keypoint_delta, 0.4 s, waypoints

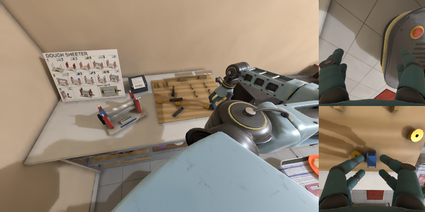R 346 494 417, 0 100 0, 98 0 19, 31, tips 19 -23 131, 19 24 131, -19 24 131, -19 -23 131. L -238 981 -249, 0 100 0, 72 0 70, 112, tips 19 66 131, 19 -66 131, -19 -66 131, -19 66 131. Base. Head -44 52. Camera 1355, 0 78 62, 100 0 0

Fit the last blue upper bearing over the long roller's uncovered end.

R499525499511501502489501497t500505500i500494499m500495500r500505500 L500500500500500500500500500 B500500500
